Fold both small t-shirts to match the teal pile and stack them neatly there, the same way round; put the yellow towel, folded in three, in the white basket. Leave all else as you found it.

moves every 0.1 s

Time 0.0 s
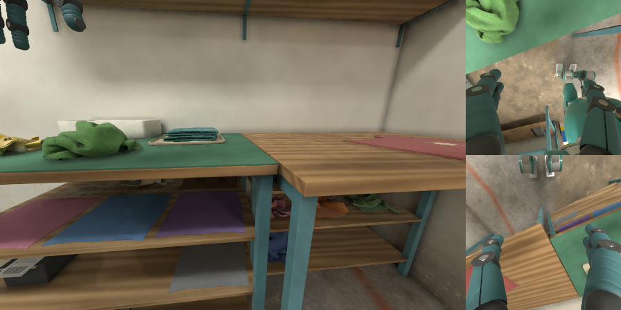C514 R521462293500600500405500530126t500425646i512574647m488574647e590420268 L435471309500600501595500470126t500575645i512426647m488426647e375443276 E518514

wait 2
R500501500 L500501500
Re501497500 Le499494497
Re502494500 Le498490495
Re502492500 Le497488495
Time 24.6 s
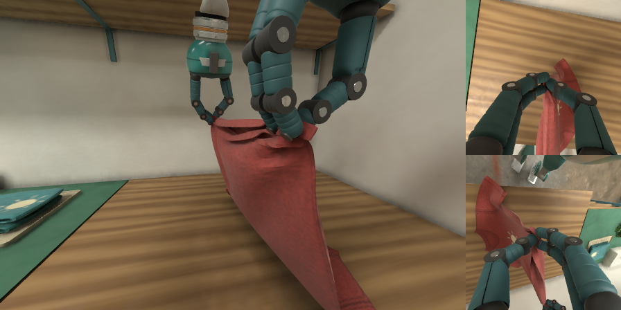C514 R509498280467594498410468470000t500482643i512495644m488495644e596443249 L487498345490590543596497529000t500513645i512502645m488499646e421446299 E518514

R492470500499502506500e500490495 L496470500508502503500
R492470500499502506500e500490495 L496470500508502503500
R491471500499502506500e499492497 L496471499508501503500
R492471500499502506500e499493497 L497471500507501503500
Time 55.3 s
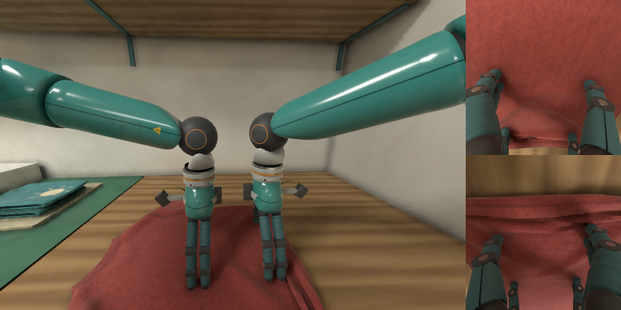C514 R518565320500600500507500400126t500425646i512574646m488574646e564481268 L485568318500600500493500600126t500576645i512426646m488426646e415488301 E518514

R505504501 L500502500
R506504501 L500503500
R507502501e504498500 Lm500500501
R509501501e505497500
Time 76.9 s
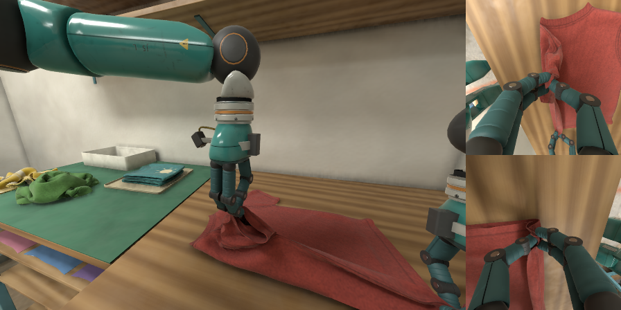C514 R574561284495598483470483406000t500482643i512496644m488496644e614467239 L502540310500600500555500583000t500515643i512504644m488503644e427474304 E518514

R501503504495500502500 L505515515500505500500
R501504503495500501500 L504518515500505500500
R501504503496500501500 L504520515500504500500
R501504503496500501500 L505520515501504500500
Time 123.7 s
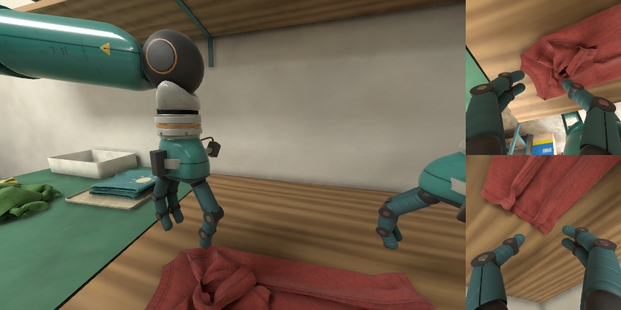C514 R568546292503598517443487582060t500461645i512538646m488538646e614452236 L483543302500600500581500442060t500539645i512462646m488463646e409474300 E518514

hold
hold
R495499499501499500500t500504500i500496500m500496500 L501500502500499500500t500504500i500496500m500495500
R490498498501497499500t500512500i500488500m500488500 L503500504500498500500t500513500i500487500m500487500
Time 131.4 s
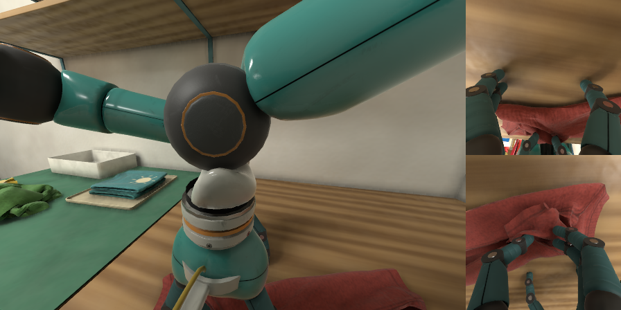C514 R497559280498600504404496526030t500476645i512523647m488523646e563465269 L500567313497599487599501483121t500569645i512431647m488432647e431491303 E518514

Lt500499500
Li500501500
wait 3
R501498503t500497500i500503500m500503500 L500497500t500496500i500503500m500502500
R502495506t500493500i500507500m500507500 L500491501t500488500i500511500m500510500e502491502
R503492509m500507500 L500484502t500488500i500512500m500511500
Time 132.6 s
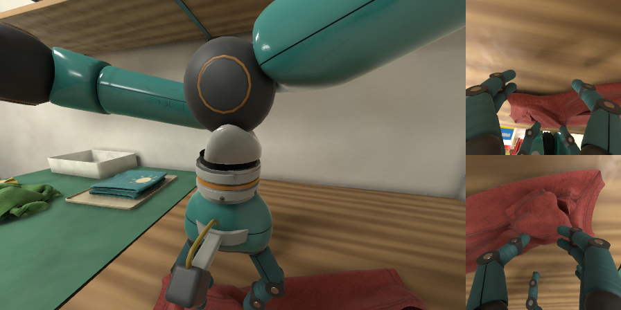C514 R499552286497600504403497524043t500469645i512530647m488530646e566462268 L498557315496599488598501482088t500555645i512451647m488450647e429484304 E518514

R520481507499494499500 L482480514504503499500t500494500i500511500m500511500
R526482503498494499500 L478482516505504498500t500492500i500505500m500504500
R530484501498494499500 L476485516505504498500t500491500i500505500m500505500
R532487500498493499500e525488489 L477487514505504498500t500491500m500504500
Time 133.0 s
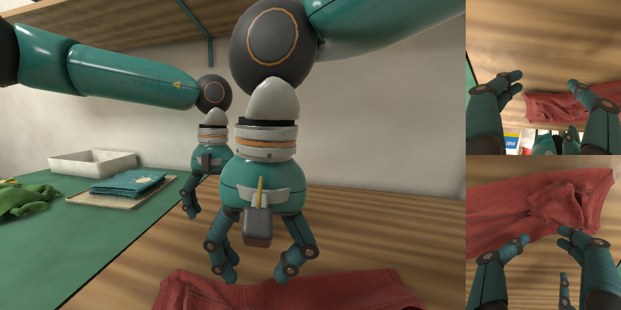C514 R509544288499600502401498516044t500469645i512530647m488530646e576458265 L490549322499600496597500477071t500547645i512460647m488458647e419478303 E518514

R532491500498493499500 L480490511504504498500t500499500i500504499
R530496500499496499500 L483494507503502499500t500486499i500513498m500515498
R528500500 L487497504t500498500i500502500m500502500
R528501501 L489497503t500487499i500507500m500508499
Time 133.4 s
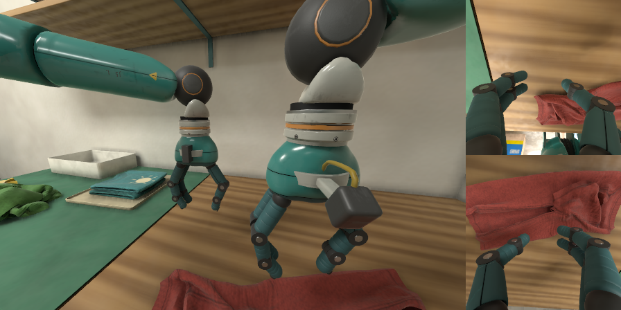C514 R522542288499600500400499509044t500469645i512530647m488530646e586455260 L482546326500600500596500474052t500537645i512468646m488468646e412476301 E518514

R529500500 L489497503t500503500i500494501m500494500
R529500500 L489497502m500495500
R529500500 L489497502
R529501499e518497486 L489498502
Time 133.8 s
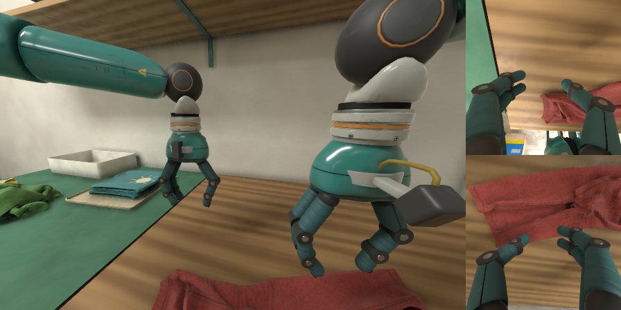C514 R535542288500600500400499510044t500469645i512530647m488530646e596455254 L477544327500600500596500474058t500538645i512463647m488463646e408474299 E518514

R529501499500501500500 L490498501
R529500499 L491498500
R530501498 L492499499
R530500499 L492498499
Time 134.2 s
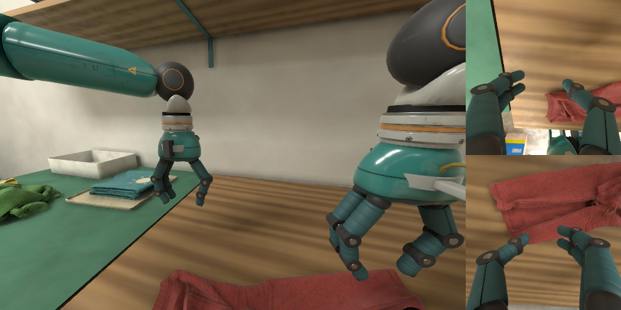C514 R548543287499600500401499510044t500469645i512530647m488530646e604455247 L473544327500600500596500474060t500539645i512463647m488462646e405474298 E518514

R531500498 L491498499
R531500498 L492499497
R531500498e515497483 L493499495
R532500497 L494499494
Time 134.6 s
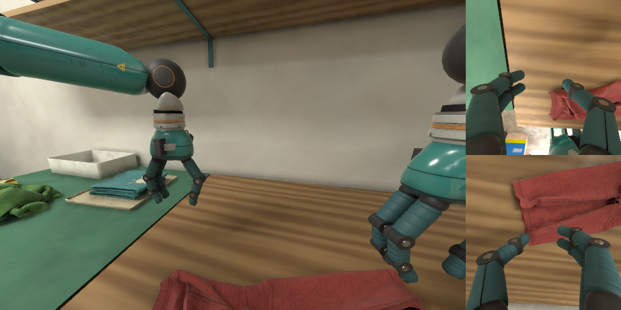C514 R561542286499600500401499510044t500469645i512530647m488530646e611454239 L470543326500600500596500474060t500539645i512463647m488462646e401473296 E518514

R531500496500501499500 L495500494
R528499497 L496499494
R524500497 L497500494
R518501497 L498500495
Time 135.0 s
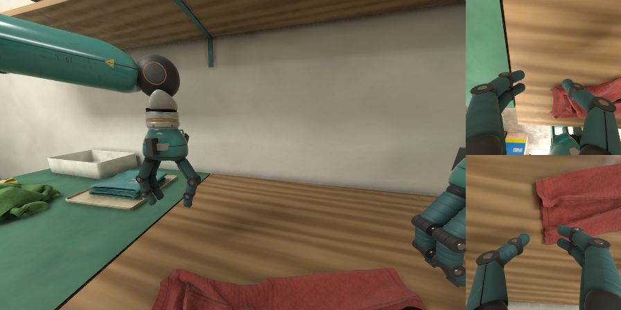C514 R573542285500600500401500511044t500469645i512530647m488530646e617454232 L468542323500600500596500474060t500539645i512463647m488462646e399472295 E518514

R513500498 L498500496
R507500499
hold
hold
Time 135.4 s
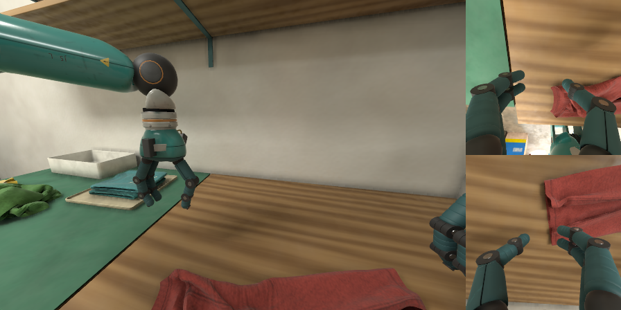C514 R577542284500600500401500511044t500469645i512530647m488530646e619454230 L468542322500600500596500474060t500539645i512463647m488462646e398472295 E518514

hold
B495500500
B483498500
B468496501
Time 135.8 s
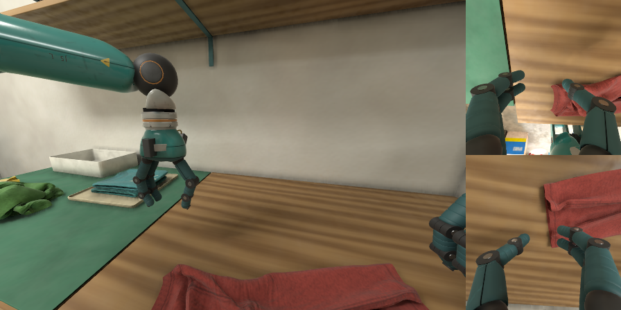C515 R577542284500600500401500511044t500469645i512530647m488530646e619454230 L468543322500600499596500474060t500539645i512463647m488462646e399472295 E517514

B457495501
B454496501
B461497501
B476498501
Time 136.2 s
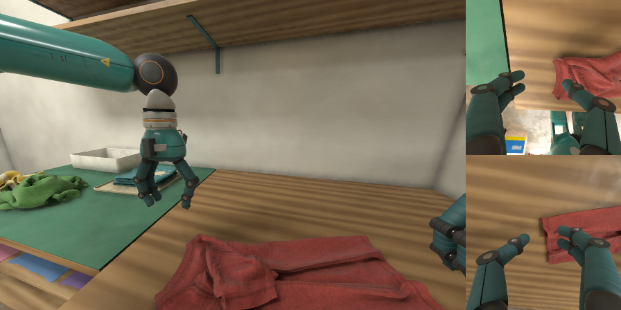C514 R577542284500600501401500511044t500469645i512530647m488530646e619455232 L468542322500600501596500474060t500539645i512463647m488462646e399472298 E518514

hold
R502502505499500501500
hold
hold
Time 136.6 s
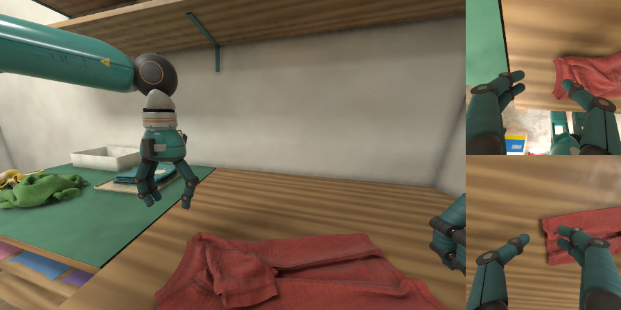C515 R577542284500600500401500511044t500469645i512530647m488530646e618454229 L468542322500600500596500474060t500539645i512463647m488462646e398472294 E517514

hold
hold
hold
hold
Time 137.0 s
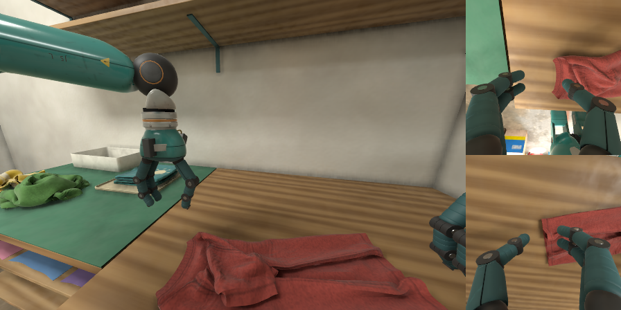C514 R577542284500600500401500511044t500469645i512530647m488530646e619454229 L468542322500600500596500474060t500539645i512463647m488462646e398472295 E518514

hold
hold
R495500499t500492500i500508500m500508500 L504500500t500507500i500492500m500492500
R490500498501500500500t500484500i500516500m500516500 L508500500499499500500t500512500i500487500m500488500
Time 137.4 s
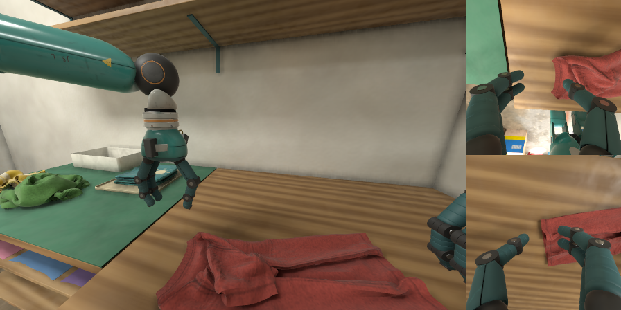C514 R575542284500600500401500511050t500466645i512533647m488533646e618454230 L469542322500600500597500474066t500542645i512459647m488459647e399472295 E518514

R484500497502500500500t500476500i500524500m500524500 L512500500499498500500
R479500496502500500500t500472500i500527500m500527500 L516500500499497500500i500493500
R473500494502500500500t500472500i500526500m500528500 L520501500498497501500
R470501494503500499500t500479500i500519500m500518500 L523502500497497501500
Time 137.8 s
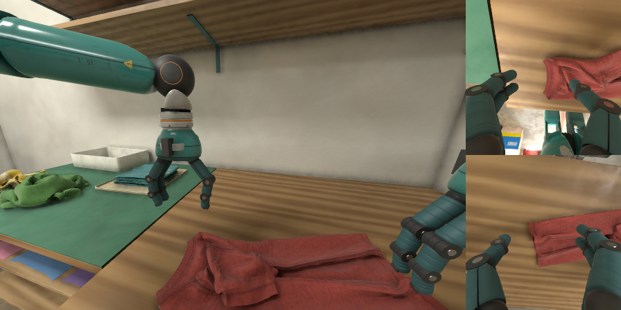C514 R566542282500600504401500511115t500433646i512564647m488565647e616454233 L476543322499600497598500478083t500551645i512450647m488451646e405473298 E518514

R468501495503500499500i500512500m500512500 L523502499498496500500
R468501495503500500500i500507499m500506499e487497517 L522501499498496500500
R469501496503500500500t500498500 L521501498498497500500
R469501497503500500500t500499500 L520502498498497500500
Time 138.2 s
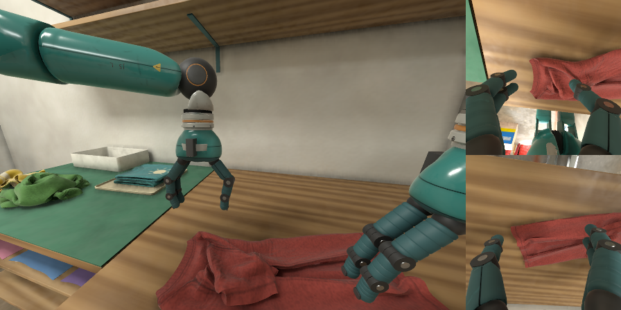C514 R552542280501600508401500511126t500425646i512573647m488574646e611453240 L485543321499600494599500483084t500551645i512450647m488451646e414475302 E518514

R469500500503500500500 L519502498498496500500
R470501501503500500500 L518503497498496501500
R470502503503500500500 L516503497498496501500
R471502505503500500500 L516503497498496500500
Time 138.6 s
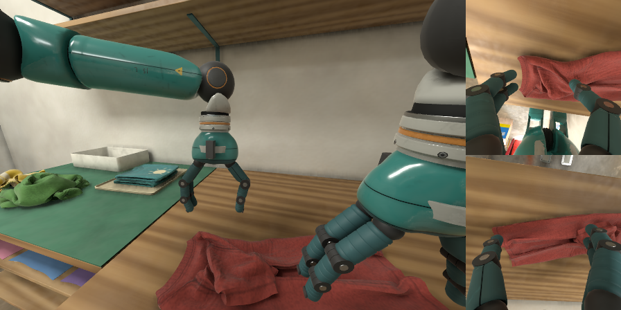C514 R539543281501599512401500512126t500425646i512574646m488574646e603454249 L493544320499600491599500489084t500551645i512450647m488451646e421477304 E518514

R472502506503500500500 L515503496498497500500
R472503507e476502517 L514503496498497500500
R472505508502500500500e475503517 L513504495499497501500
R472506508502501501500e475505516 L513505495499497501500
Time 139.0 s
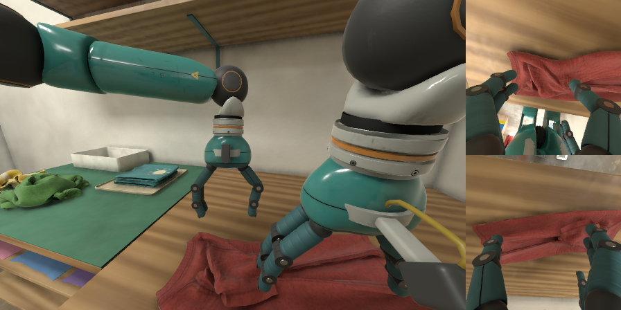C514 R527545284502599516401500512126t500425646i512574646m488574646e593456256 L499546318498599488600501493084t500551645i512450647m488451646e427479304 E518514

R471509507502500501500 L512507494498497501500
R471509508502500501500 L512505494498497500500
R472510508 L511506493499497501500
R472511508502500500500 L510507492499497501500
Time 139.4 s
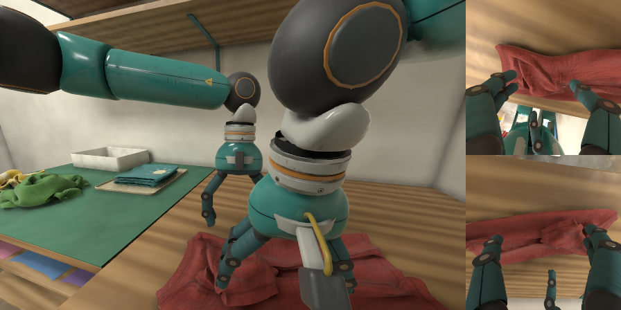C514 R514549288501598518401499512126t500425646i512574646m488574646e582460263 L504548315498599486600502498084t500551645i512450647m488451646e432481305 E518514

R472512508502500500500 L509507493499497501500
R472513507502500501500 L508507493498497500500
R475512507502500501500 L507507493498497500500
R479510506 L506506493
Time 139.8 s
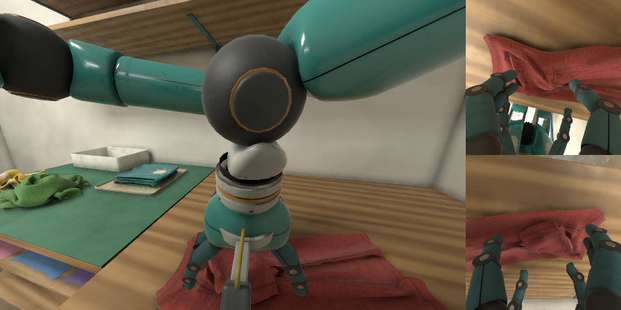C514 R503554291500598520401498512126t500425646i512574646m488574646e571466267 L507551312498599483600503502084t500551645i512450647m488451646e436483305 E518514

R485508504 L504504495500499501500
R490506503501500500500 L502503496500499501500
R494503502
hold
